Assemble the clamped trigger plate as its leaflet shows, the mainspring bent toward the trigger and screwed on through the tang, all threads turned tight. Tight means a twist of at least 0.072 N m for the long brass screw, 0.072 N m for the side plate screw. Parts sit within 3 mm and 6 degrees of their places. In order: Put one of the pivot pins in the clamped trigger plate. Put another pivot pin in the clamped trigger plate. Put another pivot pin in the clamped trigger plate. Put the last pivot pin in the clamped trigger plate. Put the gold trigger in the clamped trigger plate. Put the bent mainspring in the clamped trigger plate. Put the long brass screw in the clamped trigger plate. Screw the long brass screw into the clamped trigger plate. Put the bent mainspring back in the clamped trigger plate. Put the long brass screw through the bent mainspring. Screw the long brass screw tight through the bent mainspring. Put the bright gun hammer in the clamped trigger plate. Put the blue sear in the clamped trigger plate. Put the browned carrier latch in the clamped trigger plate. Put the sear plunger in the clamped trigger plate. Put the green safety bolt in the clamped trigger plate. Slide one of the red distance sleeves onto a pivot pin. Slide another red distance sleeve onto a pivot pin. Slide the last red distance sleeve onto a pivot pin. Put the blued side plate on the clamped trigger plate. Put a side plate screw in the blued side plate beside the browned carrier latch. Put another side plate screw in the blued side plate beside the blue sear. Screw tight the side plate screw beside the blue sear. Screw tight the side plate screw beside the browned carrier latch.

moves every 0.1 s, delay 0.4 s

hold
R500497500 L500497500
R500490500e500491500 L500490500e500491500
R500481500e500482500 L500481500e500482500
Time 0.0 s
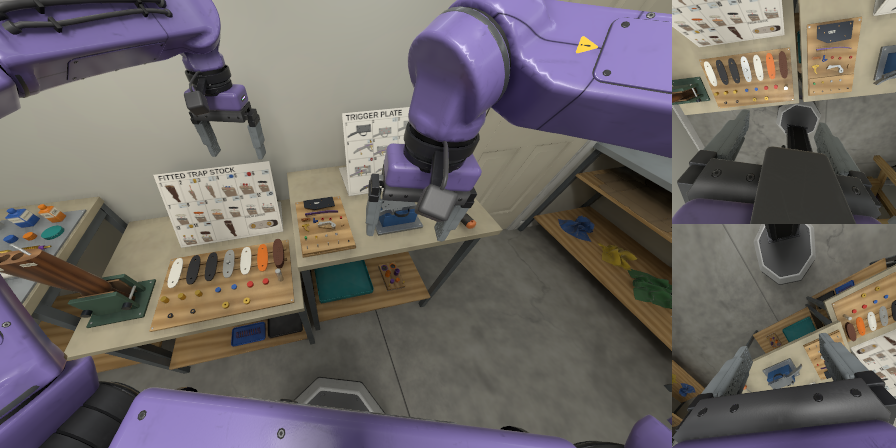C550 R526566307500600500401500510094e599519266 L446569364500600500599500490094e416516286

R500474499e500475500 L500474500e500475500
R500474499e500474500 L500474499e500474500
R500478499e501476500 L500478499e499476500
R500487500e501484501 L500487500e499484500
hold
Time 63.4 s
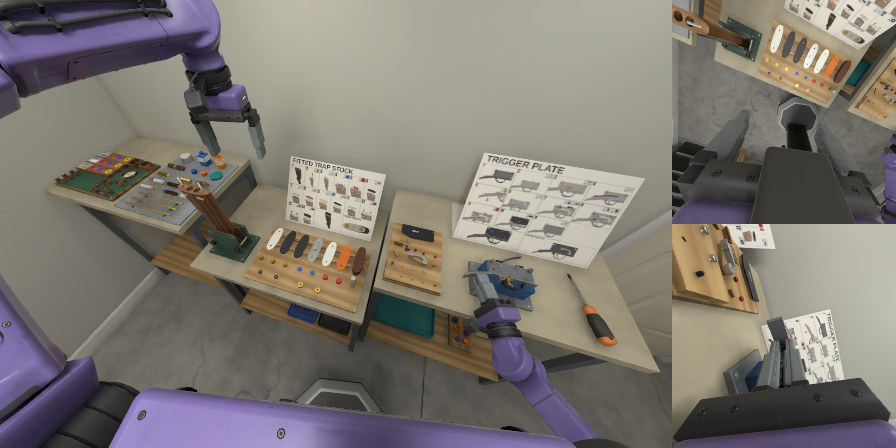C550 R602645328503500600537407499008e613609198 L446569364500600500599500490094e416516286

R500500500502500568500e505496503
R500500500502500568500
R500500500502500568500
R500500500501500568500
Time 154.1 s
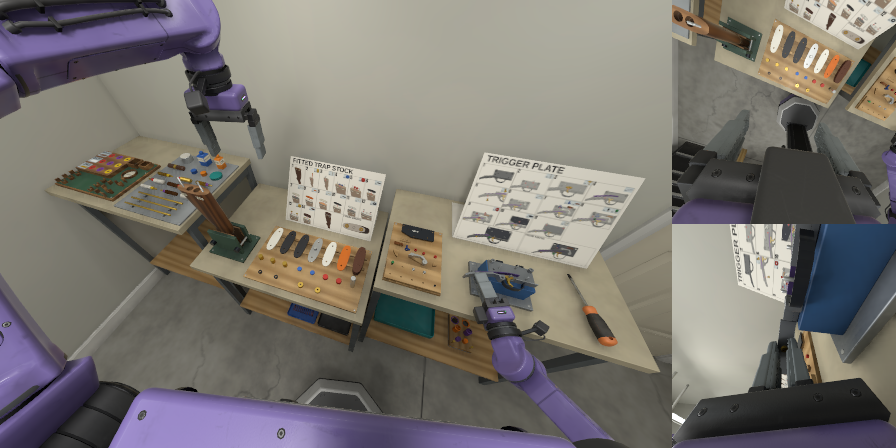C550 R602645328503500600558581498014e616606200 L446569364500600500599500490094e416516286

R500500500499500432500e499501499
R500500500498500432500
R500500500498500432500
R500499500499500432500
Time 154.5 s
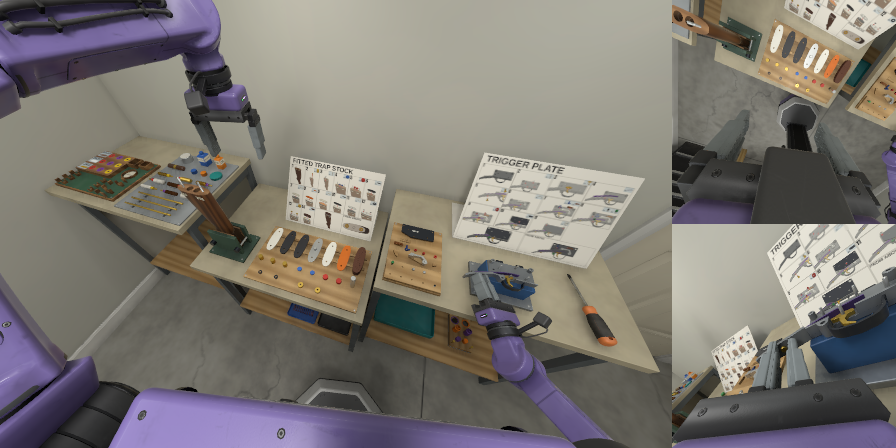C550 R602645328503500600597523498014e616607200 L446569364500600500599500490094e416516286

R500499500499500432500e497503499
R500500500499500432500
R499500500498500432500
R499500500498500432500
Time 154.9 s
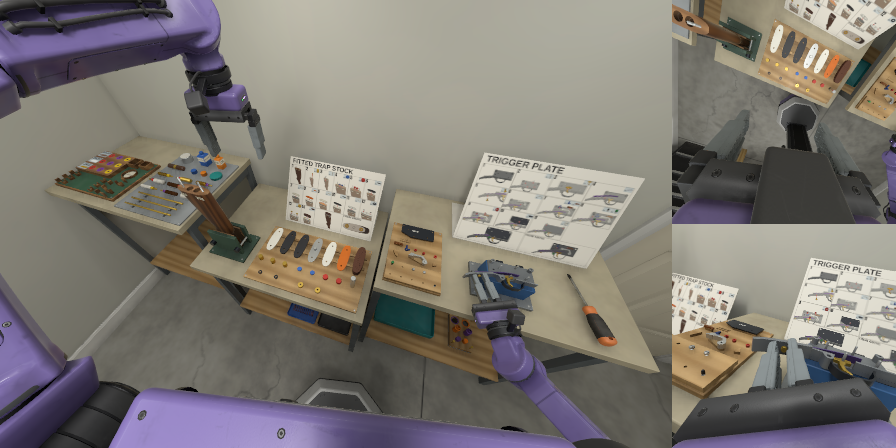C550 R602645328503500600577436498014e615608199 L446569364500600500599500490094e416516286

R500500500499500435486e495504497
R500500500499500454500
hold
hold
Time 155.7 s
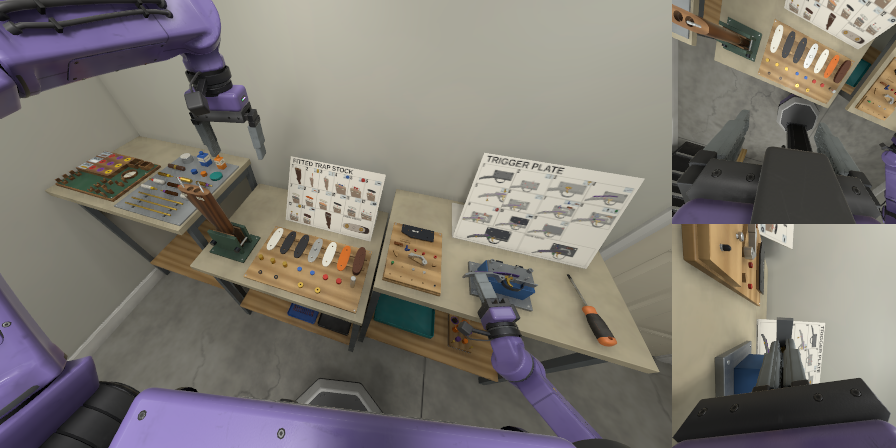C550 R602645328503500600476403501008e612610198 L446569364500600500599500490094e416516286

R500500500501500566500
R500500500501500568500e508494505
R500500500502500568500
R500500500502500568500
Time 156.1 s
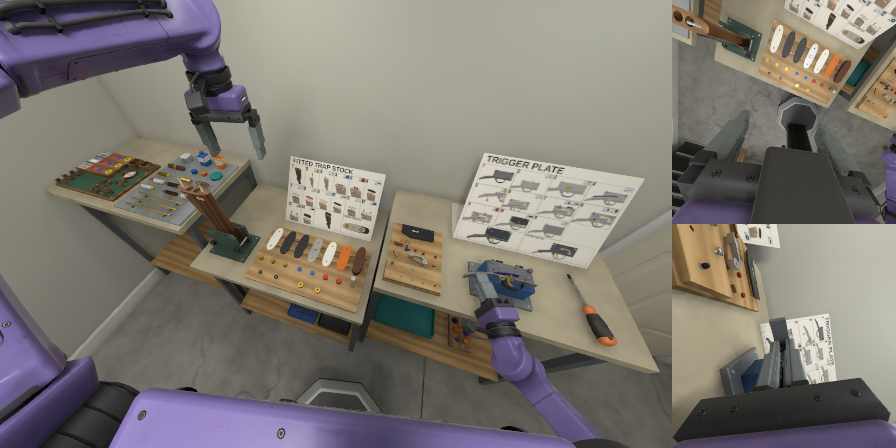C550 R602645328503500600527404499008e613609198 L446569364500600500599500490094e416516286

R500501500502500568500
R500501500501500568500
R500500501501500568500
R500500501501500568500e504496503
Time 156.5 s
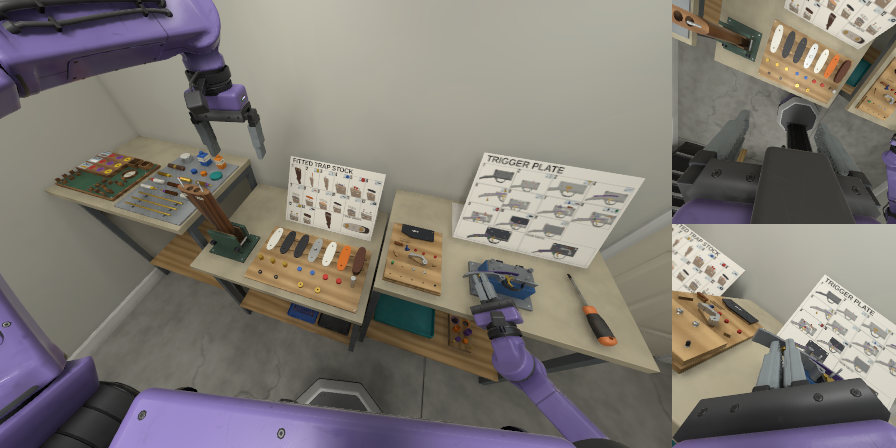C550 R602644328503500600589454497008e615607199 L446568364500600500599500490094e416516286

R499500501501500568500
R499500501502500568500
R499500501502500568500
R499500501502499568500
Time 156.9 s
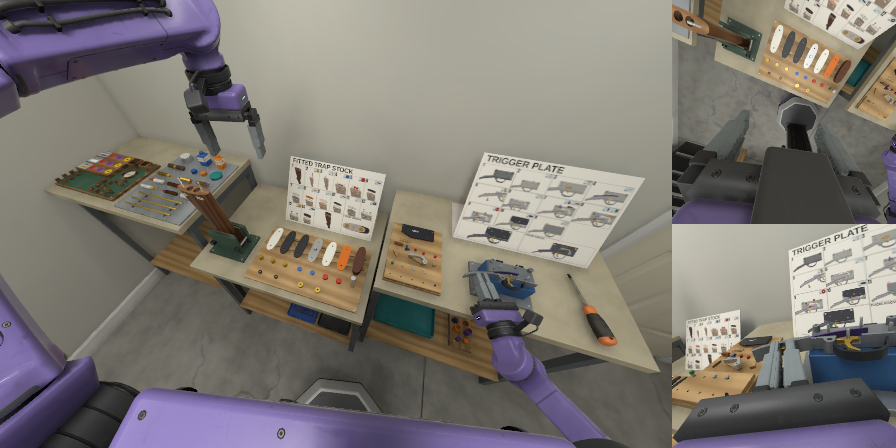C550 R602644328503500600597524497008e616607200 L446568364500600500599500490094e416516286

R499500501501499568500
R499500501501499568500
R499499501501500564500
R499499501501500545500e502498502
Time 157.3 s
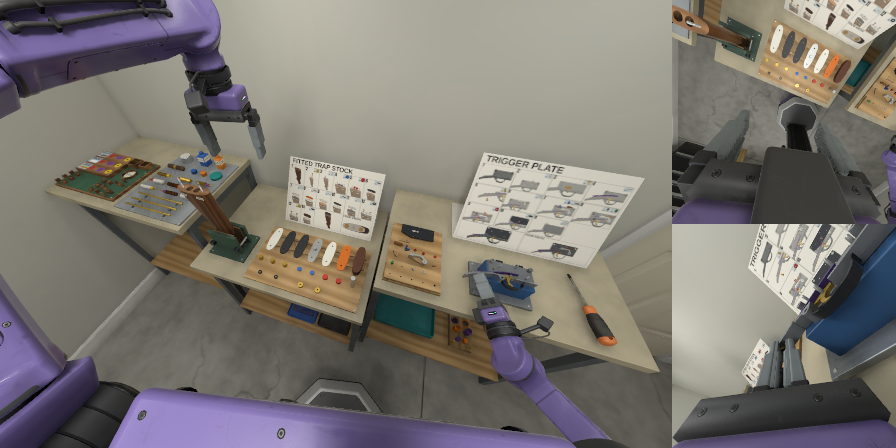C550 R602645328503500600548588499008e616607200 L446569364500600500599500490094e415516286

R499499501501500524500
hold
hold
hold
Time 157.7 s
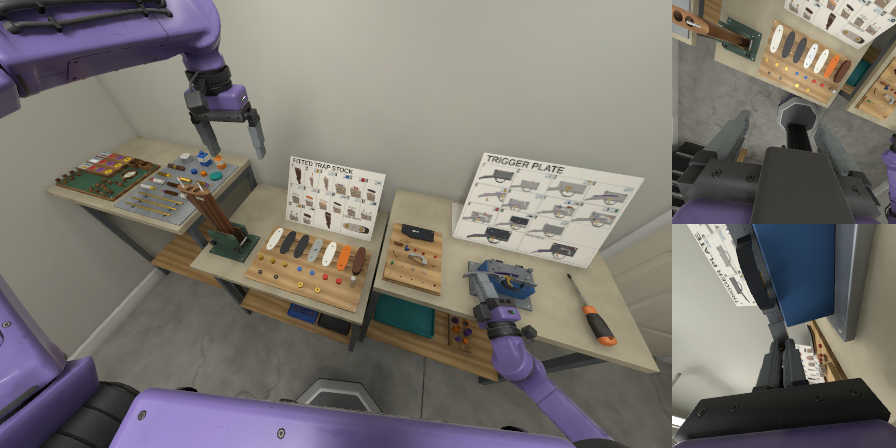C550 R602645328503500600476597500008e616606200 L446569364500600500599500490094e415516286

R499499501500500499510
R499499501500500499506
hold
hold
R500500500500500496500
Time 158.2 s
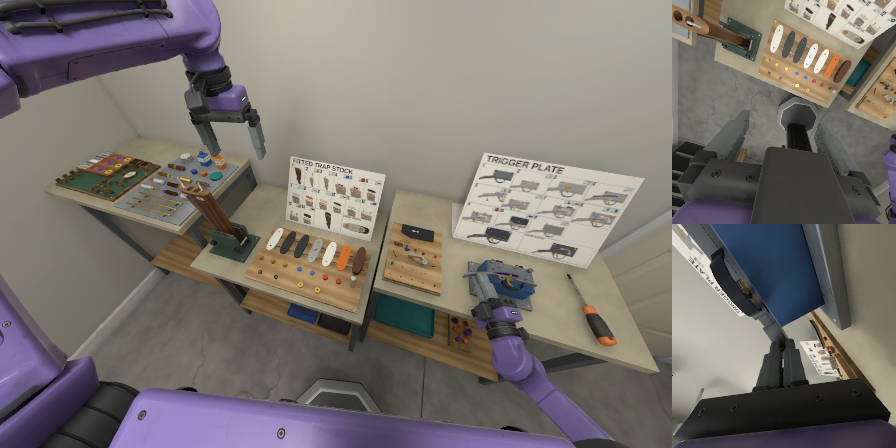C550 R602645328503500600469595501018e617606201 L446569364500600500599500490094e415516286

R500500500500500477500
R500500500499500455500
R500500500499500439500
R500499500498500434500e500500500
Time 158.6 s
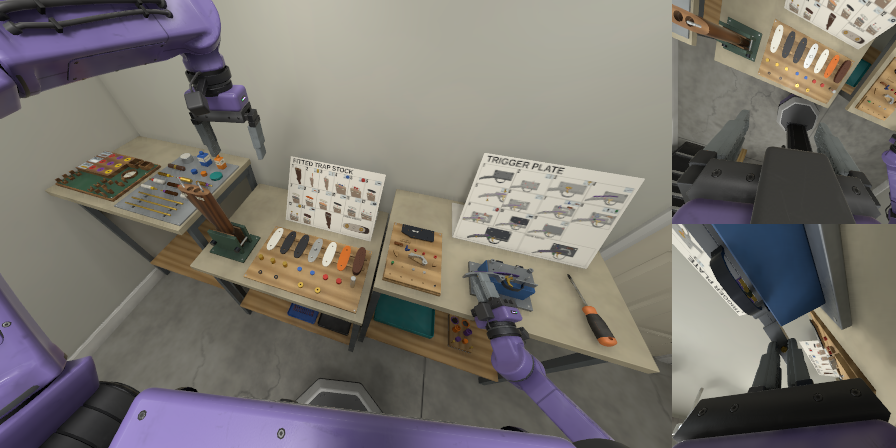C550 R602645328503500600469595501014e617606201 L446569364500600500599500490094e416516286

R500499500498500432500
R500499500498500432500
R500500500499500432500
R500500500499500432500
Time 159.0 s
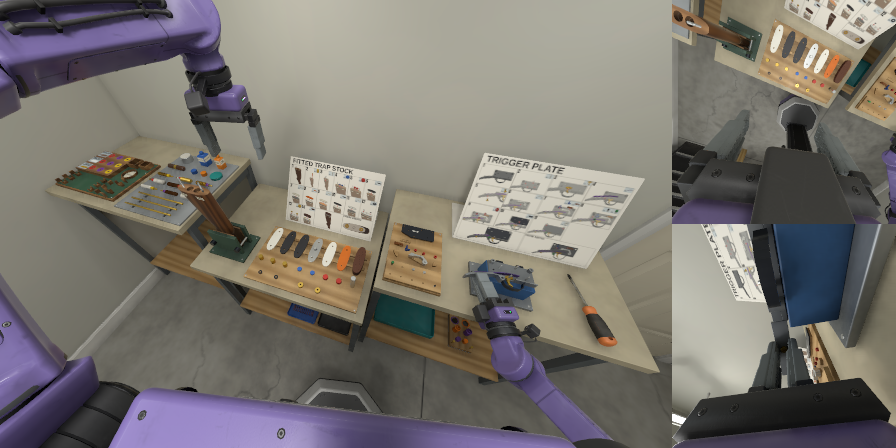C550 R602645328503500600531595499014e616607200 L446569364500600500599500490094e416516286

R500500500499500432500e500501500
R500500500498500432500
R500500500498500432500
R500500500498500432500
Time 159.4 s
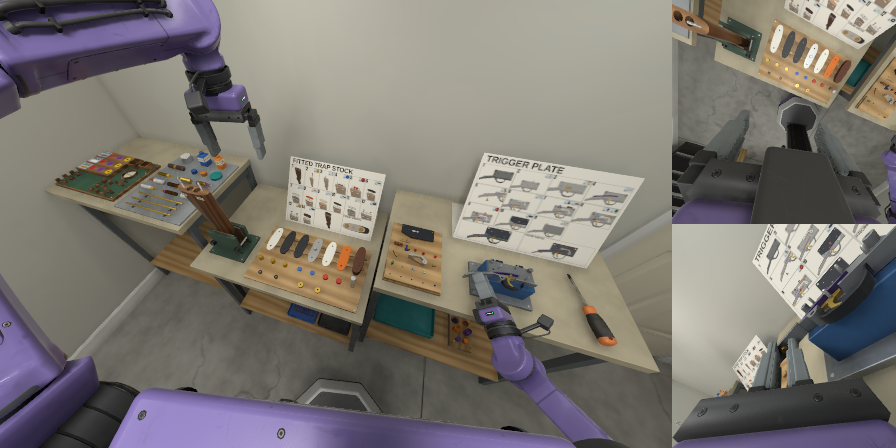C550 R602645328503500600591542497014e616607200 L446569364500600500599500490094e416516286

R500500500499500432500
R500500500499500432500
R500500500498500432500e498501499
R500500500498500432500
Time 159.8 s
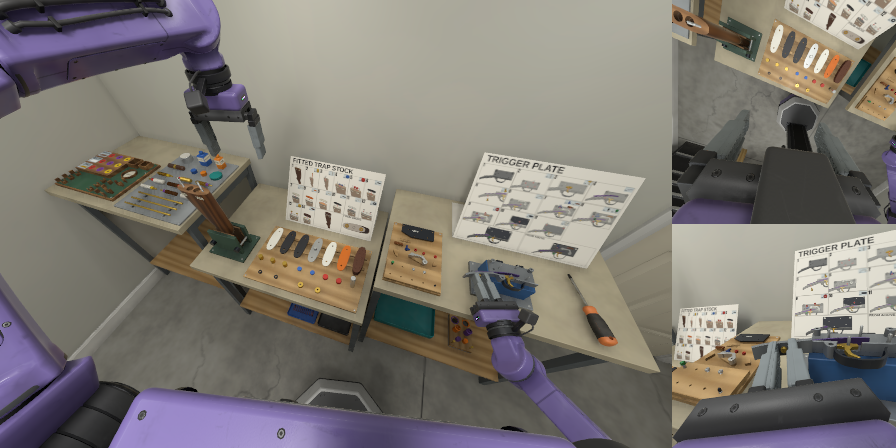C550 R602644328503500600593463497014e615607200 L446568364500600500599500490094e416516286

R500500500498500432500
R500500500498499435486
R500500500499500454500
hold
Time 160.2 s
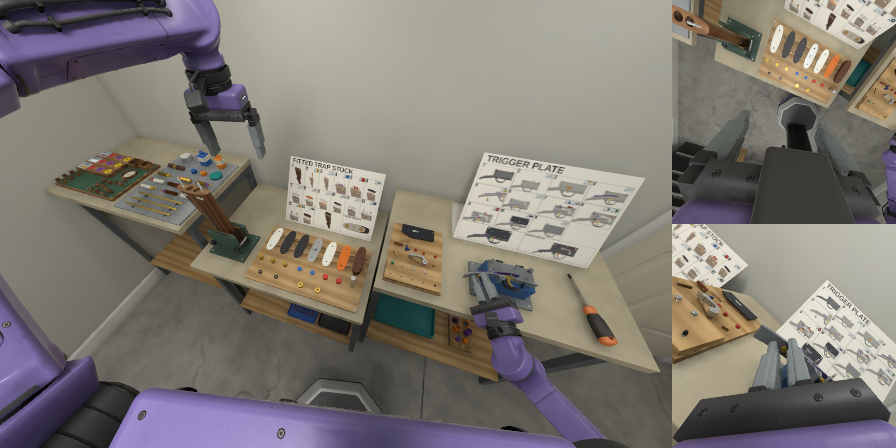C550 R602644328503500600536407499014e614608199 L446569364500600500599500490094e416516286

R499500500500500493500
R499500500500500503500
R500500500500500523500
R500500500501500545500
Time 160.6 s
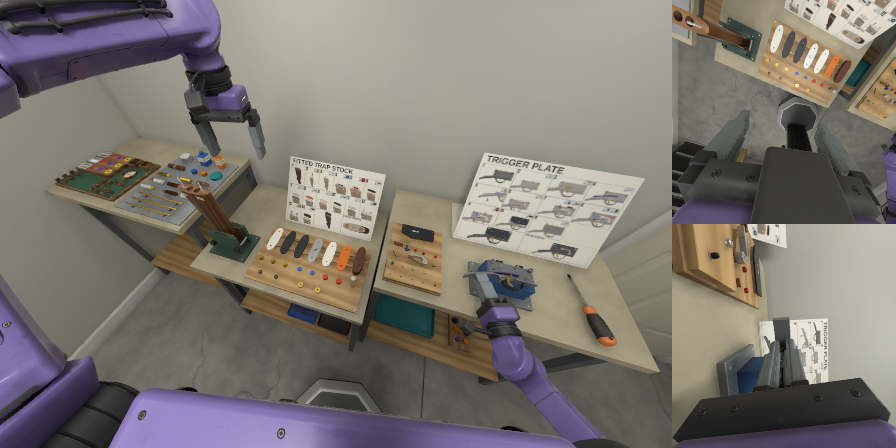C550 R602645328503500600478402501008e613609198 L446569364500600500599500490094e416516286

R500500500501500560500
R500500500502500566500
R500500500502500568500
R500500500502500568500e506495505
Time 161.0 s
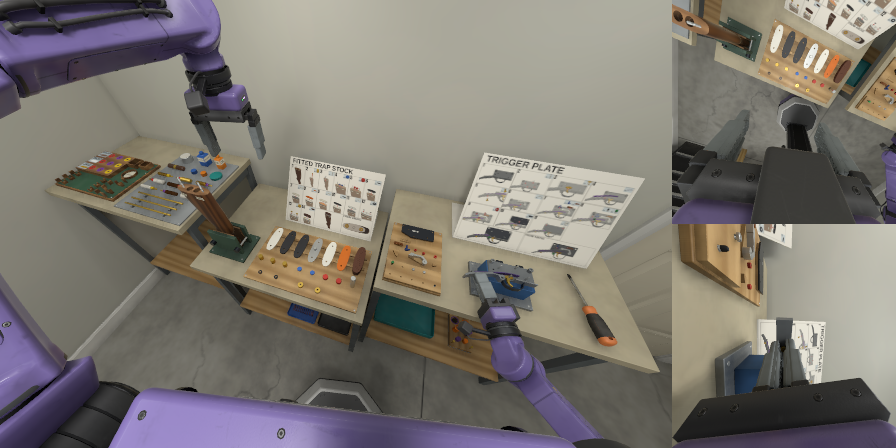C550 R602645328503500600498400500008e613609198 L446569364500600500599500490094e416516286

R500500501502500568500
R500499501502500568500
R500499500501500568500
R500499500501500568500
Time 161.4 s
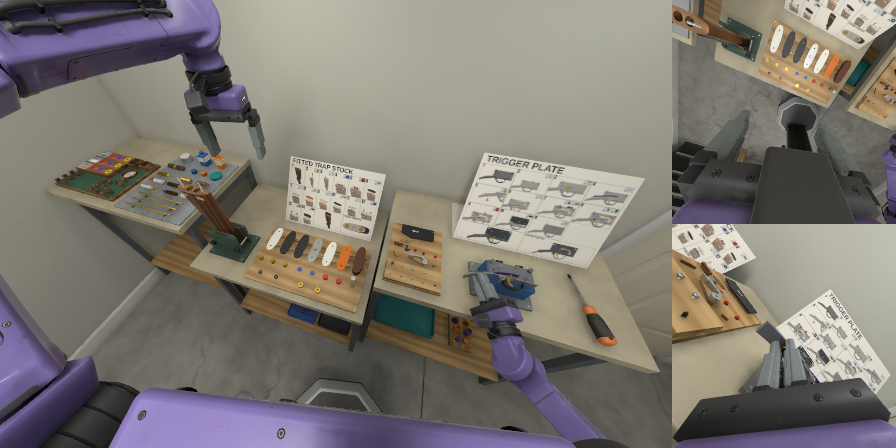C550 R602645328503500600564423498008e615608199 L446569364500600500599500490094e416516286

R500500500502500568500
R500500501502500568500
R500500501502500568500e504498503
R500500501501500568500
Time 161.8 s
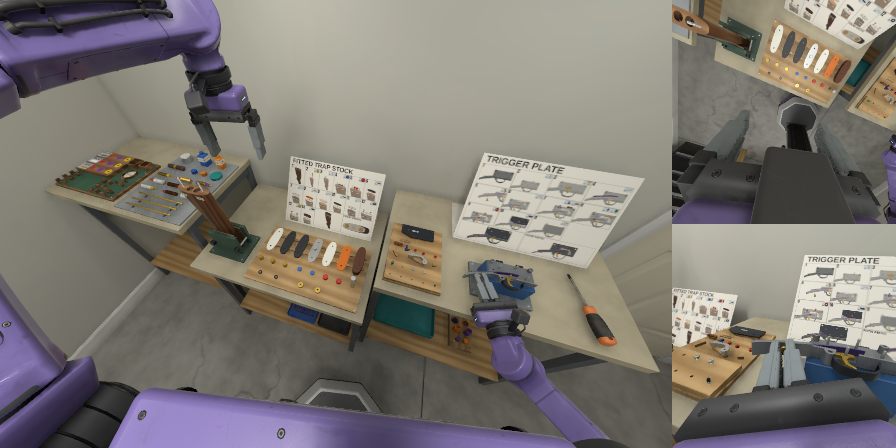C550 R602645328503500600600494497008e616607200 L446569364500600500599500490094e416516286

R500500501501500568500
R500499501501500568500
R500499501502500568500
R500500501502500564500
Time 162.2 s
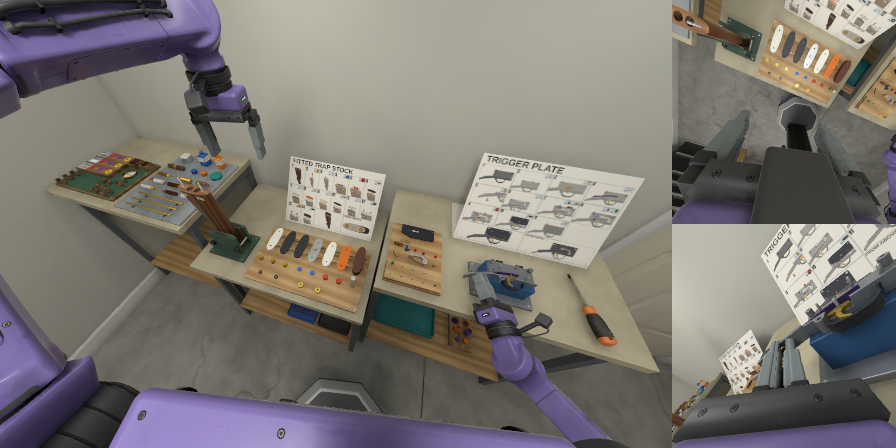C550 R602645329503500600572569498008e617606201 L446569364500600500599500490094e416516286

R500500501501500545500
R500500501500500524500
hold
hold
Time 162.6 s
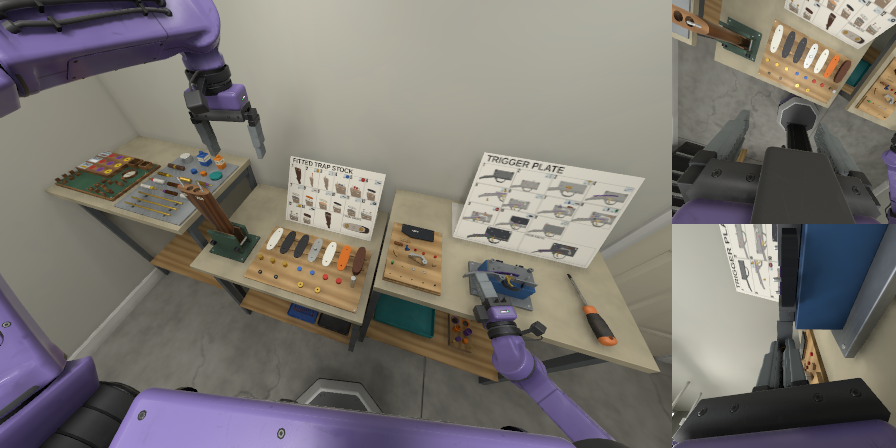C550 R602644329503500600499600500008e617606201 L446568364500600500599500490094e416516286

hold
R500500501500500499510
R500500501500500499506
R499502501499500496500e501499502
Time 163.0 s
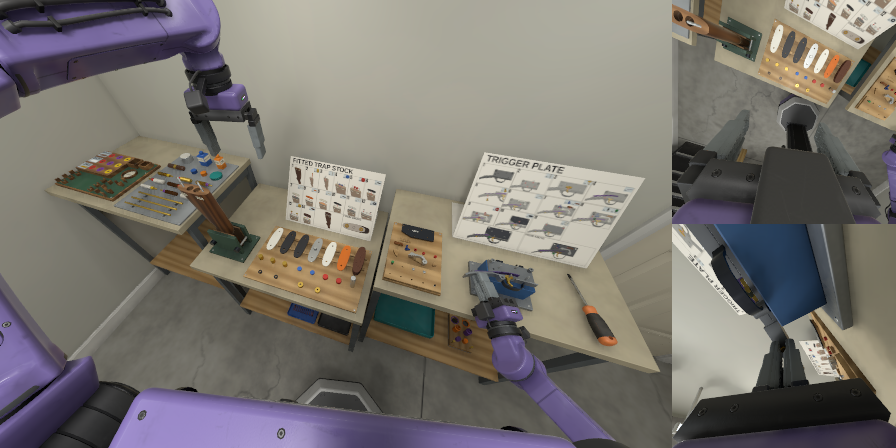C550 R602644329503500600469595501008e617606201 L446568364500600500599500490094e416516286

R500501501499500477500e501499501
R500501500499500455500
R500501500499500439500
R500500500499500433500e499501500
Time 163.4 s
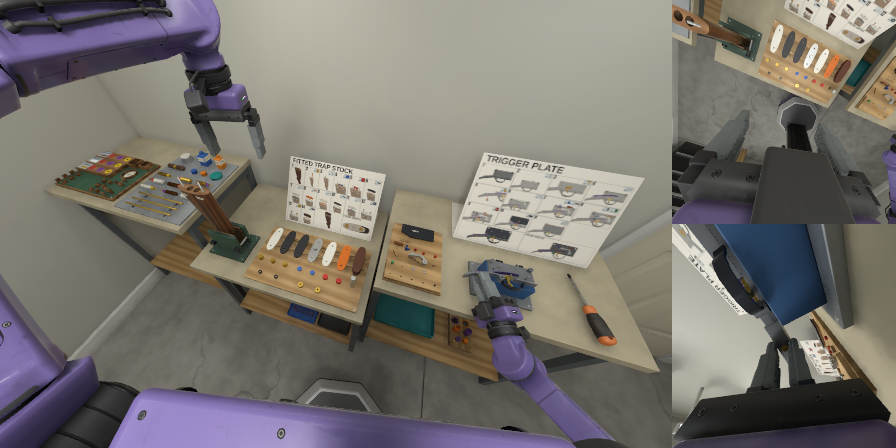C550 R602644329502500600469595501014e617606201 L446568364500600500599500490094e416516286

R500499500499500432500
R500500500499500432500
R500500501499500432500e499501500
R500500501499500432500
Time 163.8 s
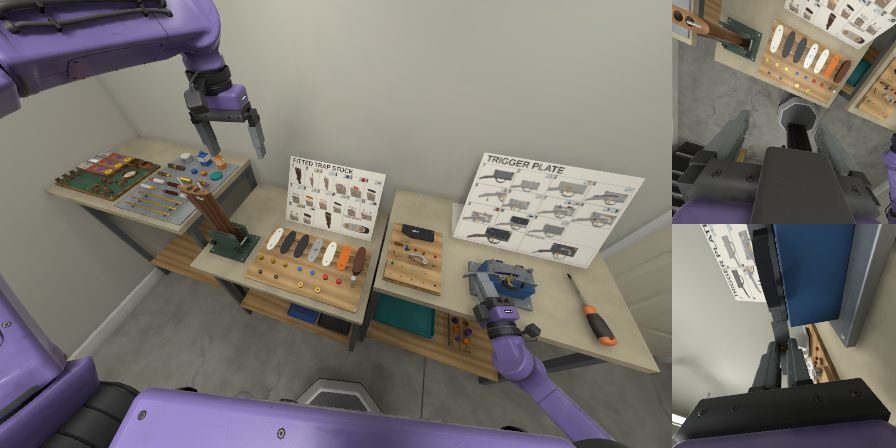C550 R602645329503500600531595499014e616606200 L446569364500600500599500490094e416516286

R500500501498500432500e500500500
R500501501498500432500
R500500501499500432500
R500500500499500432500
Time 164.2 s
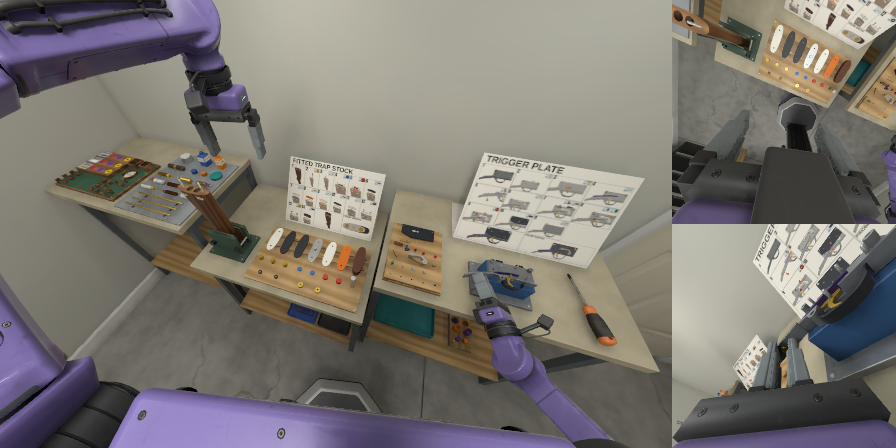C550 R602645329503500600591542498014e616607201 L446569364500600500599500490094e416516286

R500500501499500432500e498503499
R500500501498500432500
R500500501498500432500
R500500501498500432500
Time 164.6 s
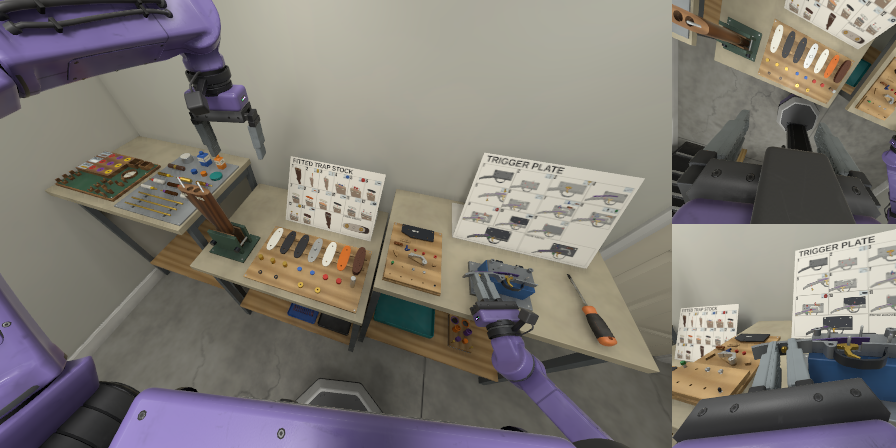C550 R602645329503500600593462498014e616607200 L446569364500600500599500490094e416516286

R500501501499500432500e497503498
R500500500499500435486
R500500500499500454500
R500500500
